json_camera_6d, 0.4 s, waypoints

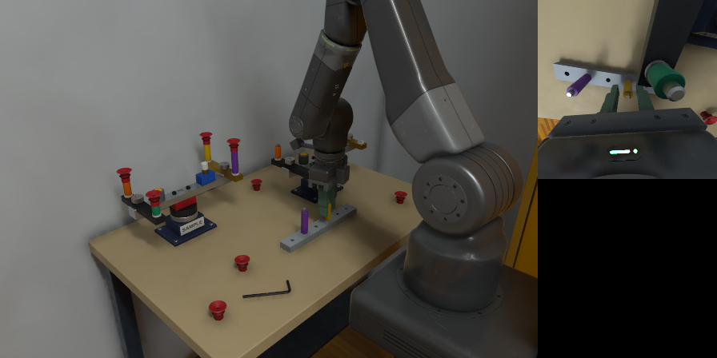R 138 67 1055, 2 90 44, 52 -39 76, 30. Base. Camera 1380, -2 -90 -44
{"arm": {"position": [0.138, 0.067, 1.055], "rotation": [-0.851, -0.215, 0.479, 0.525, -0.386, 0.759], "gripper": 0.030}, "base": [0.000, 0.000, 0.000]}

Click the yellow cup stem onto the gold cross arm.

{"arm": {"position": [0.138, 0.068, 1.056], "rotation": [-0.851, -0.215, 0.479, 0.525, -0.386, 0.759], "gripper": 0.000}, "base": [0.000, 0.000, 0.000]}
